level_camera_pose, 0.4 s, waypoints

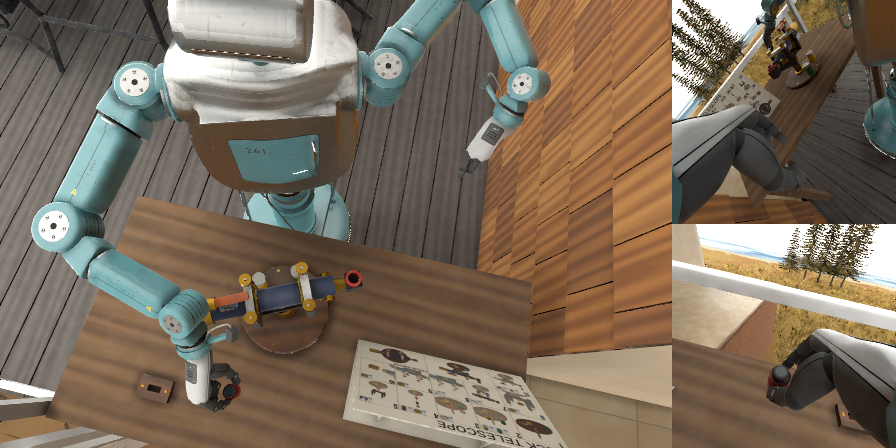R -198 947 -29, 46 87 -19, -38 0 -93, 15, tips 15 26 124, 15 67 125, 7 45 63. L 344 898 489, 0 100 0, 56 0 83, 33, tips 15 -14 124, 15 -80 125, 6 -44 74. Base. Camera 1122, 2 94 34, 100 -2 0
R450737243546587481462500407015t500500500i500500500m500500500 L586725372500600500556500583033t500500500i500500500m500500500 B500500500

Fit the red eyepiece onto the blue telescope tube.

R481724262549587489479500402000t501512497i502488497
